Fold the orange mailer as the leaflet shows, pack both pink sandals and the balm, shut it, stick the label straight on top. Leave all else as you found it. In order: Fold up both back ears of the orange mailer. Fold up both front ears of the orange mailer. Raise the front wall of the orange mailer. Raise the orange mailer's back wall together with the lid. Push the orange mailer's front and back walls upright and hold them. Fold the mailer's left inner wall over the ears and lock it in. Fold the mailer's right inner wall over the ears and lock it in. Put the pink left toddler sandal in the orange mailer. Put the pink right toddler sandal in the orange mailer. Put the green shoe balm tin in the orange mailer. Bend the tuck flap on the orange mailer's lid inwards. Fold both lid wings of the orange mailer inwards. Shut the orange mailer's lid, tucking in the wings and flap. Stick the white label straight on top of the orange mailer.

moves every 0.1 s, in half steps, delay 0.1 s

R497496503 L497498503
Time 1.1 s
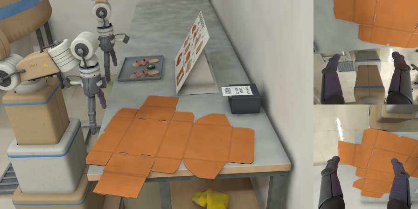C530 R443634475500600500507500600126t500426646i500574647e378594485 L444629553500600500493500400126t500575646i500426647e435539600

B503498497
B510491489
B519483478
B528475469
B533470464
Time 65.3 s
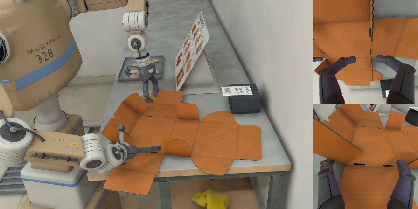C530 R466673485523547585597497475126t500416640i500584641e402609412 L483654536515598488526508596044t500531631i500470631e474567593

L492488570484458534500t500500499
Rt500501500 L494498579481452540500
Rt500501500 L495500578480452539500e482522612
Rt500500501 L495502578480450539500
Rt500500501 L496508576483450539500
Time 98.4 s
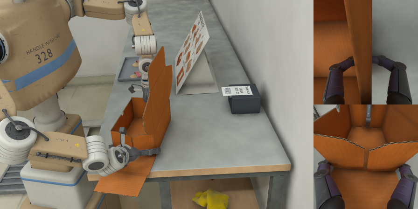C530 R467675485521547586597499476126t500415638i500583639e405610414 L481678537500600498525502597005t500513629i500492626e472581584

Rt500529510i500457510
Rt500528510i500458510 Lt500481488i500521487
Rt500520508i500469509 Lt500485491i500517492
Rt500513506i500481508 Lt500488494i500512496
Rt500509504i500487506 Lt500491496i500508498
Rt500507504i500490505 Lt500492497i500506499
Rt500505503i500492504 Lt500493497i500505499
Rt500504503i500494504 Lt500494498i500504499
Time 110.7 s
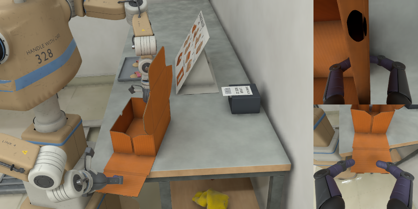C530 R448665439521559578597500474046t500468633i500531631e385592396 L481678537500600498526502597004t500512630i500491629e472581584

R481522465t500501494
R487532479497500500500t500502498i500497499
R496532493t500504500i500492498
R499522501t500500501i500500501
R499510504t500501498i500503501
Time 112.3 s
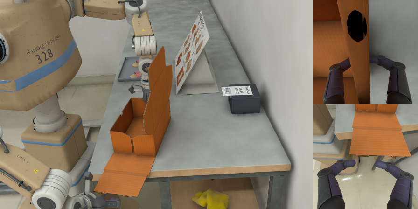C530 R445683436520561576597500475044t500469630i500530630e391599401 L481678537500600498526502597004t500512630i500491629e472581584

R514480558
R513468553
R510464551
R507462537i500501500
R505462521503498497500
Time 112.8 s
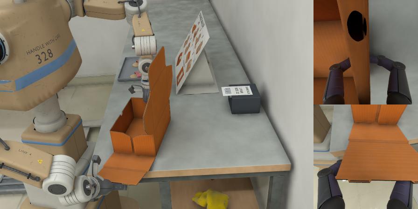C530 R449679450520562576597500475044t500469630i500530630e389600400 L481678537500600498526502597004t500512630i500491629e472581584

R503454517502490486500
R505444518499480475500
R508440524495472462500
R511440532492464451500
R514446541490460444500
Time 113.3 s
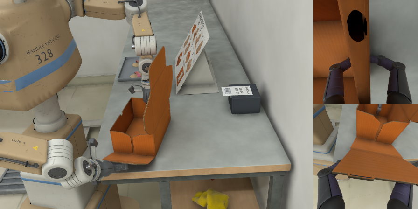C530 R451667455521559578598483487045t500469630i500531630e387595398 L481678537500600498526502597004t500512630i500491629e472581584

R520452549490456441500e518484501
R524460553491458439500e528488505
R527468559490458438500
R529476563487458438500
R531482563484460441500i500500501
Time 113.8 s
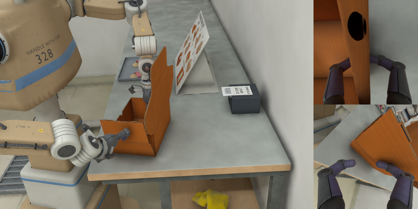C530 R457656468521555581572435525045t500469630i500531630e391592398 L481678537500600498526502597004t500512630i500491629e472581584

R531488560483462445500
R530492559482464450500
R523498552481472462500
R518498542480478475500
R509506528476488491500
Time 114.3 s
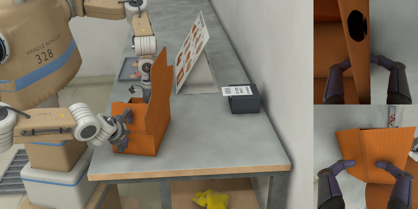C530 R465653483520558579523419553042t500469630i500528630e403592404 L481678537500600498526502597004t500512630i500491629e472581584

R503512517470496502500i500504502
R499514510468500508500i500504502
R500512508466502509500i500504502
R500512508463502509500
R499512507462502511500
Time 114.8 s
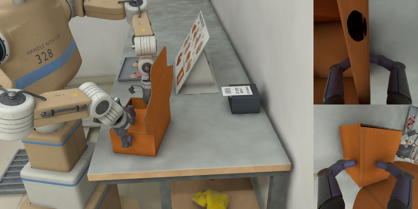C530 R466656486516576563518435573044t500469630i500530630e413587410 L481678537500600498526502597004t500512630i500491629e472581584

R499512507461502512500
R497516506462502511500e560464562
R499518504462502511500e556470569
R500520503463500509500
R500512503476500505500
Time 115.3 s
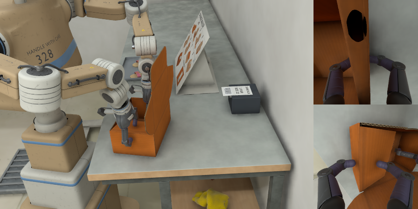C530 R466661487509593535523464590046t500469630i500532631e427579423 L481678537500600498526502597004t500512630i500491629e472581584

R497504500i500500501
Ri500499501
hold
R497502500499502501500t500507500i500500501 Lt500490495i500511494
R497510500490502505500i500499500
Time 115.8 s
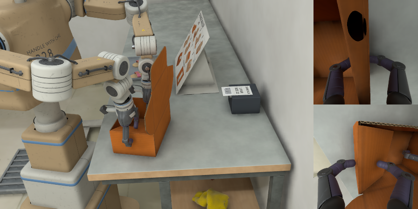C530 R466662487507597525524474594047t500469630i500533632e430578429 L481678537500600498526502597004t500512630i500491629e472581584

R497520500483500506500t500502499i500498499
R497530503485500505500t500501498i500493498
R497536500
R496536496497500500500t500503500
R497536494t500504500
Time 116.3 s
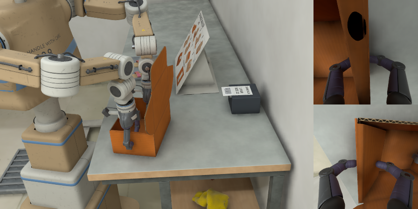C530 R466668486504599516525484596039t500473629i500529630e433580436 L481678537500600498526502597004t500512630i500491629e472581584

R497532497i500497499
R497526500t500503500i500495499
R497522500t500503499i500494498
R497522500t500503499i500494499
R499518501t500505499i500494499
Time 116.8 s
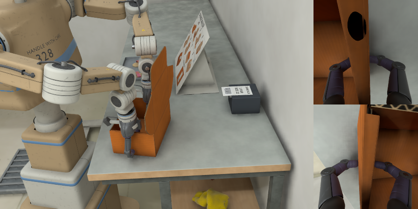C530 R466677486504599515525485596032t500477629i500525629e433585437 L481678537500600498526502597004t500512630i500491629e472581584

R499514504t500505499i500495499
R499516507t500506499i500494499
R499518510t500506498i500492498
R500520511t500507498
Ri500491498
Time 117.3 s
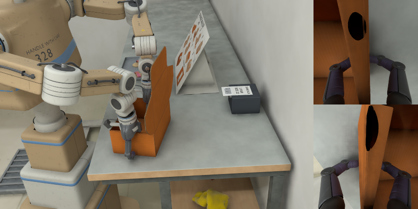C530 R466678485504599515525485596029t500477629i500524628e433586438 L481678537500600498526502597004t500512630i500491629e472581584

Rt500508498i500490497
hold
hold
R499512504496500502500t500510497i500488496 Lt500485491i500518488
R497502500i500487495 Lt500481486i500524481
R496496499493500502500t500511496 Lt500480486i500525481
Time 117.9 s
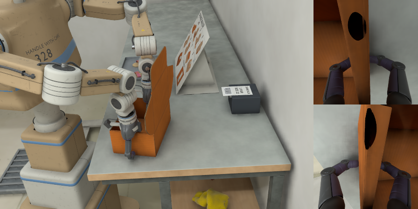C530 R466678485504599514525486596029t500478629i500523629e433586438 L481678537500600498526502597004t500512630i500491629e472581584

R496492499492502503500t500512494i500484493
R496492499492500503500t500512494i500482492
R499494499492500503500
R497496497490500502500t500513493i500481491
R496498496490500502500
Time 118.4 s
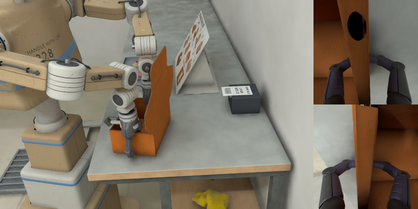C530 R466677485502600508525492596026t500480630i500523629e435585441 L481678537500600498526502597004t500511630i500491629e472581584

R497498494492500503500t500514492i500479490
R497498494493500502500
R496500493493500502500t500514491i500478489
R496502493
R496508493t500515490i500476488
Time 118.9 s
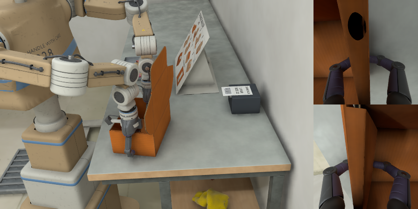C530 R466677484500600502525498597026t500481631i500523629e436584445 L481678537500600498526502597004t500511630i500491629e472581584

R496514493
R496520493
R497522494t500516490i500475489
R497524494
R496524493t500517491i500474489
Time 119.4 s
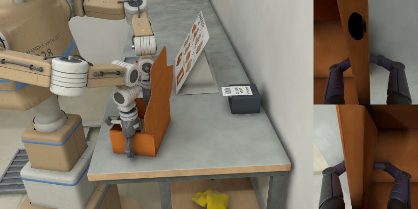C530 R466678484501600502525498597026t500481629i500524626e436585446 L481678537500600498525502597004t500511630i500491629e472581584

hold
Rt500518490i500473488
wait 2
R496512493500500500500
R496502493503500500500
R496496493506502500500
R496490493507502498500e494490475
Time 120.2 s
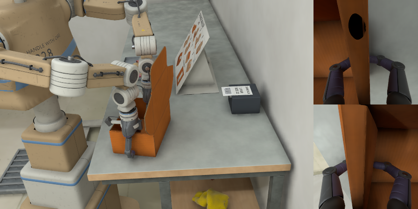C530 R466678484501600503525497597026t500481629i500524627e436585445 L481678537500600498526502597004t500511630i500491629e472581584

R497490494507500498500t500517489i500472486
R497492497
R499494499503500500500t500517489i500473484
Rt500518488i500474483
R497496500500500500500
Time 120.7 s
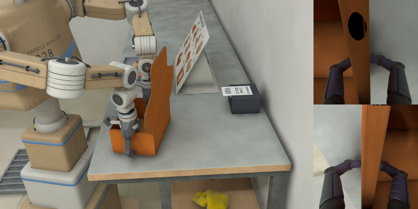C530 R465677484501600507525492597017t500484630i500518628e435583441 L481678537500600498526502597004t500511630i500491629e472581584

R499496501497500500500t500519488i500476484
hold
Rt500519488i500481489
R500496506t500519487i500480487
hold
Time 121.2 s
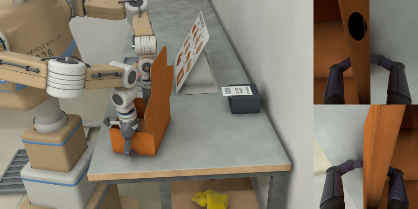C530 R465677483501600506525494597005t500488629i500510627e435583441 L481678537500600498526502597004t500511630i500491629e473581585

Rt500518487
R500500506497500500500t500514490i500485490 Lt500485489i500520486
R500504506494500500500t500512492i500489493 Lt500487492i500516490
R500510506494500500500t500510494i500492496 Lt500489494i500513493
R500516506496500502500t500508495i500494497 Lt500491495i500511494
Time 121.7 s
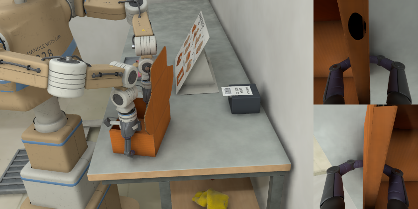C530 R465678483501600504525496597004t500489630i500510627e435583443 L481678537500600498526502597004t500511630i500491629e472581584

R499522507496500502500t500507496i500495498 Li500510495
R499526507t500506497 Lt500492495i500509495
R499528507i500495499 Lt500493496i500508496
R499530507t500505498i500496499
hold
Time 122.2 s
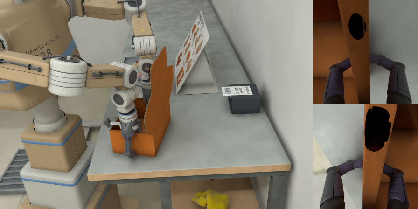C530 R465678482501600502525498597004t500489629i500510627e436584445 L481678537500600498526502597004t500512630i500491629e472581584

Ri500497499 Li500507497
Lt500493497
hold
Rt500504498i500498499 Lt500494497i500506497
Rt500502499i500499500 Lt500498499i500503499
Rt500499500i500501500 Lt500501500i500499500
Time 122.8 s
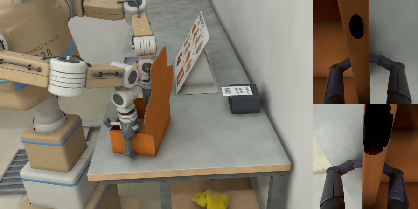C530 R466678482502600502525498597005t500488629i500510628e436584444 L481678537500600498526502597004t500512630i500491629e472581584

Rt500497500i500503500 Lt500503500i500497500
R496530507t500496500i500505500 Lt500504500i500495500
Rt500485500i500515501 Lt500513501i500485501
Rt500483500i500514502 Lt500517500i500484501
Rt500489500i500511502 Lt500511500
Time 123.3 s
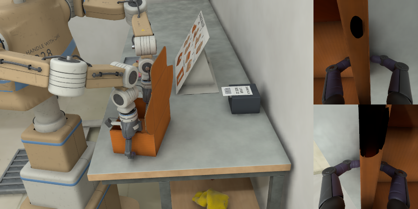C530 R466678483502600503525497597025t500478630i500519628e436584444 L480678537499600498526502597023t500522631i500482630e472581584

R493530502t500497501i500506502
Rt500501500 Lt500499499
hold
Rt500501500
R493528502 L496512502
R493502504499500504500 L496488502
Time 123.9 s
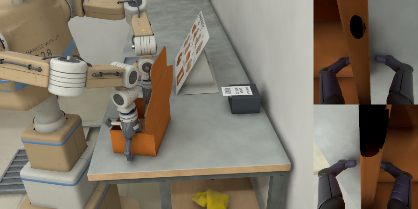C530 R466678483502600502525497597039t500471630i500527631e436584445 L480678537499600498526502597039t500528630i500473630e472581584

R493466504 L493456502500500500500
R496434504499500501500e504456496 L494428500497500500500e507450513
R494412506500500500500e503428494 L490416502
R493412504503500500500e501422493 L490418502499500501500
R497414503e498424496 L493420502499498501500e500442511
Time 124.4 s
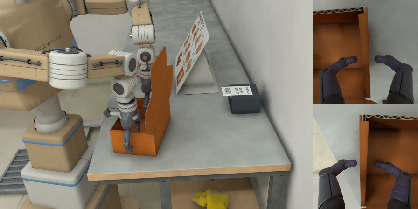C530 R466667484501600503525497597039t500472630i500527631e436575443 L480666537499600497526503597039t500528630i500473630e474572587

R499430501e496440502 L494434500499498501500e497444506
R499444501501500501500e494448500 L497448500499500501500
R497466503e497468506 L497468500
hold
R497498500500500500500 L497498500
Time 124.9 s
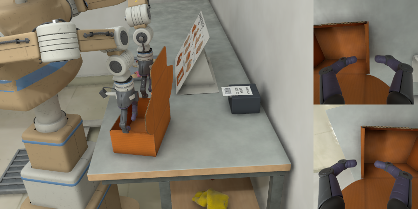C530 R466650485501600505525495597039t500472630i500527631e435560442 L479650538498600495525505597039t500528630i500473630e473560590

hold
R497498500
hold
L497500503
hold
L497500503
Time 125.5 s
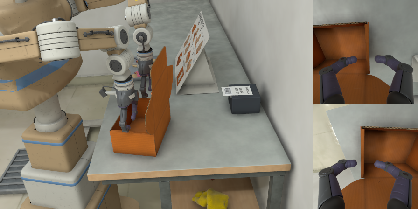C530 R466650485501600505525495597039t500472630i500527631e435559442 L479650538498600495525505597039t500528630i500473630e473560590

hold
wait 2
Lt500504504i500496504
Lt500514513i500484513
Lt500530517i500467517
Lt500537512i500465512
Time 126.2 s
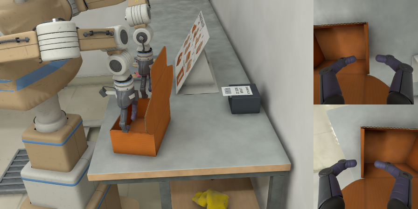C530 R466650485501600505525495597039t500472630i500527631e435559442 L479651538498600495525505597050t500533635i500467636e473561590

Lt500528504i500471504
Lt500517499i500484499
hold
hold
hold
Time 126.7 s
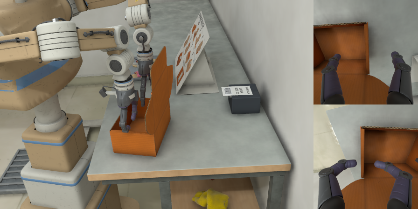C530 R466650485501600505525495597039t500472630i500527631e435559442 L479651538498600495525505597126t500574646i500427647e473561590

Rt500497504i500504504
Rt500484513i500516513
Rt500467516i500533516
Rt500460511i500535512
Ri500529504
Rt500485499i500516500
